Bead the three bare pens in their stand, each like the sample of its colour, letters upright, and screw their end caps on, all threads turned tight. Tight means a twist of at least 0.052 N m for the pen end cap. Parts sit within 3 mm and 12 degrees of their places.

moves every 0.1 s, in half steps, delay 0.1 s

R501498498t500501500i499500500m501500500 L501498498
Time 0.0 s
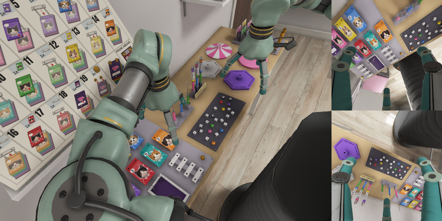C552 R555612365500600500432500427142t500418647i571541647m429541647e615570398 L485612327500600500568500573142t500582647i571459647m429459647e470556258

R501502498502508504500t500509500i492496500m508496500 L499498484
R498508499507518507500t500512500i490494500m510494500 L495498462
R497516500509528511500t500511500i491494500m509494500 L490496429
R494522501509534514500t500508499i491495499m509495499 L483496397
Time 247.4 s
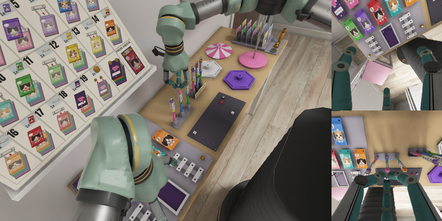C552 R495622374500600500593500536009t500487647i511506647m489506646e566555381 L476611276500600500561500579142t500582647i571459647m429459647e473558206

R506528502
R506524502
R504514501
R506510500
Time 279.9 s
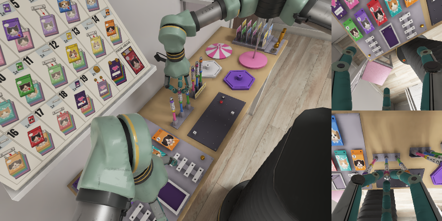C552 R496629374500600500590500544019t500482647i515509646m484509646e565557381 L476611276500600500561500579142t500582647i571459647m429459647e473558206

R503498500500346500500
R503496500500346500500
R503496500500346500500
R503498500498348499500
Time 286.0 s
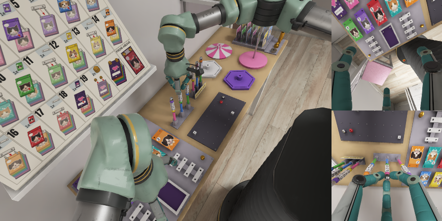C552 R496629374500600500409500458015t500485646i513509646m486507646e566564383 L476612276500600500561500579142t500582647i571459647m429459647e473558206

Rt500498501i501500500m499501501
R504496498500496500500
R504496498500470500500
R504496498500440500500
R503498500500416500500
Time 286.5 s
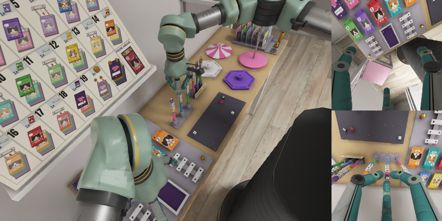C552 R496629374500600500412500452019t500483647i515509646m485509647e566564383 L476612276500600500561500579142t500582647i571459647m429459647e473558206

R504498501500408500500
R504498501500430500500i501499500
hold
hold
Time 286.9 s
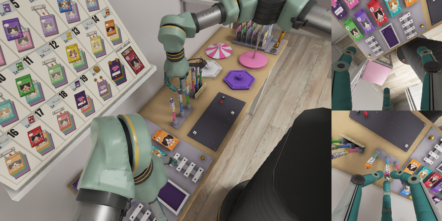C552 R496629374501600500441500420019t500483647i515509646m485509647e566563383 L476612276500600500561500579142t500582647i571459647m429459647e473558206

hold
hold
hold
Rt500505500i497499500m504498500
Ri496498500
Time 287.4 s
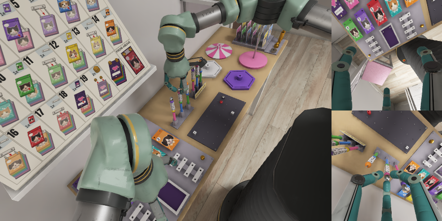C552 R496629374501600500444500417019t500483647i515508646m485509647e566563383 L476612276500600500561500579142t500582647i571459647m429459647e473558206

Rt500506500m505497500
Rt500506500i496498500m505497500
Rt500501500i498499500m501500500
Rt500505497i494496497m507496496
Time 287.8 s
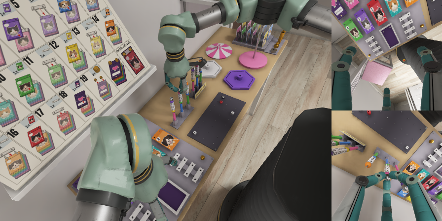C552 R496629374501600500444501417010t500489648i512507647m488507648e566563383 L476611276500600500561500579142t500582647i571459647m429459647e473558206

Rt500510494i487493492m513492491
Rt500514492i483490489m518489488
R503498500499502502500
R503496500499516502500i484492490
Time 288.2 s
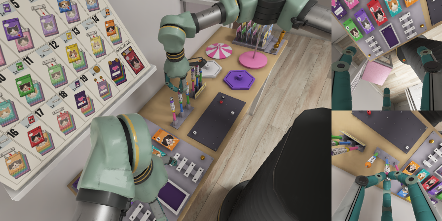C552 R496629374501600500444501417007t500490646i511506646m490506646e566563383 L476612276500600500561500579142t500582647i571459647m429459647e473558206

R503496500499530502500t500512493
R504496498500544500500
R504498498500550500500
R504498498500552500500
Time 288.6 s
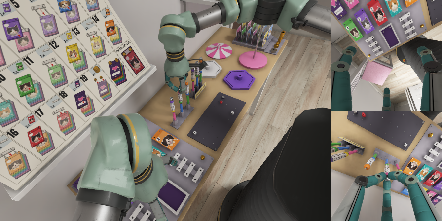C552 R496629374500600500434500425007t500490646i511505646m490507646e566563383 L476611276500600500561500579142t500582647i571459647m429459647e473558206

R503498500500552500500
R503498500500554500500i483495491m516488489
R503498500500554500500
R503498500500554500500
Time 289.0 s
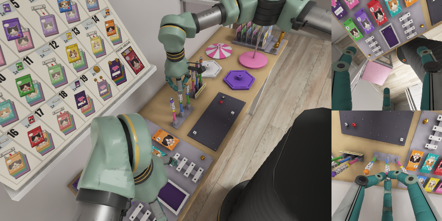C552 R496629374500600500414500449007t500490646i512504646m491508646e566564383 L476611276500600500561500579142t500582647i571459647m429459647e473558206

R503498500500554500500i482497490m514486489
R503498500500554500500
R503498500500550500500
R503498500502536501500
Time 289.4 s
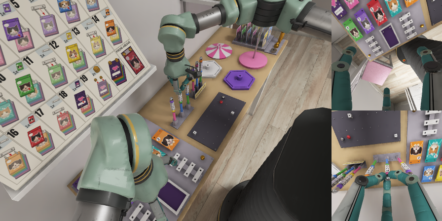C552 R496629374500600500403500476007t500490646i513505646m491505645e566565383 L476612276500600500561500579142t500582647i571459647m429459647e473558206

Rt500511494i480496490m513490491
R504496498
R504496498500504500500
hold
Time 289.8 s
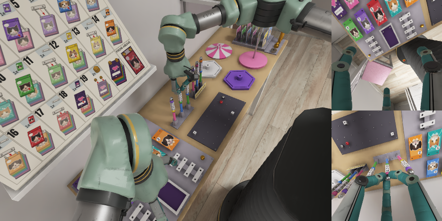C552 R496629374500600500401500487007t500490645i513505646m491505645e566565383 L476611276500600500561500579142t500582647i571459647m429459647e473558206

hold
R503496500500512500500i479496489m514491491
R503496500500522500500
R503496500500522500500
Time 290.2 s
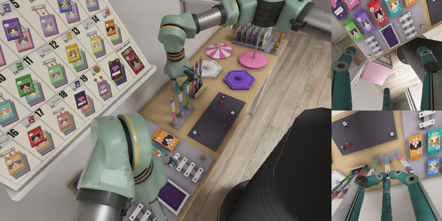C552 R496629374500600500400500490007t500490645i513506646m491505645e566565383 L476612276500600500561500579142t500582647i571459647m429459647e473558206

hold
hold
hold
hold
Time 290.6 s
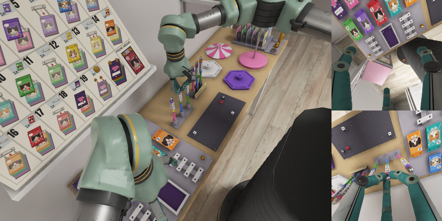C552 R496629374500600500400500498007t500490645i513506646m491505645e566565383 L476611276500600500561500579142t500582647i571459647m429459647e473558206

Rt501508496i484497492m510494494
Rt500503499i494499498m504498498
Rt500499500i501500500m499500500
Rt500498500i502501500m498501500
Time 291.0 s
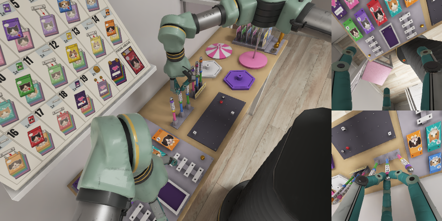C552 R496629374500600500400500498008t500490646i513506646m490506646e566565383 L476611276500600500561500579142t500582647i571459647m429459647e473558206

Rt500497500i502502500m497501500
Rt500497500i502502500
Ri501501500
Ri499500500
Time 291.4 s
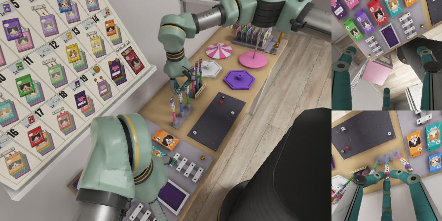C552 R496629374500600500400500498015t500486646i516507646m488507646e566565383 L476612276500600500561500579142t500582647i571459647m429459647e473558206

Rt500498500i499500500m499501500
Rt500498500i499501500m498501500
R504498501500494500500t500498500i500501500
R504498501500464500500t500498500
R504498501500430500500
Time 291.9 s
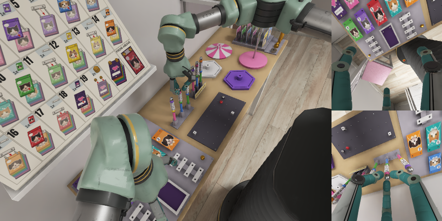C552 R496629374501600500400501497017t500483646i515508646m486508646e566565383 L476612276500600500561500579142t500582647i571459647m429459647e473558206

R503498500499402502500
R504498498499390502500
R503498500499384502500
R503496500500388500500
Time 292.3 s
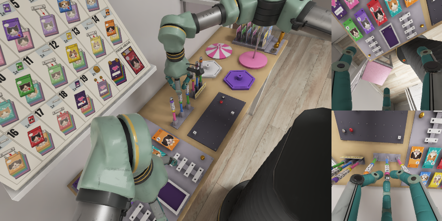C552 R496629374500600500413500450018t500482646i515508646m485508646e566564383 L476612276500600500561500579142t500582647i571459647m429459647e473558206

R503496500500416500500
hold
hold
R504498501
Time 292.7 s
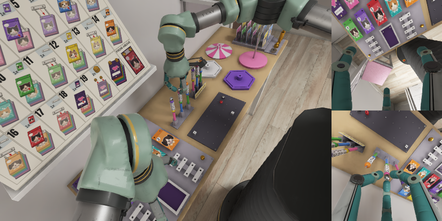C552 R496628374500600500442500419018t500482646i515508646m485508646e566563383 L476612276500600500561500579142t500582647i571459647m429459647e473558206

hold
hold
Rt500503500i496498500m502499500
Rt500504500m503498500
Rt500504500i496498500
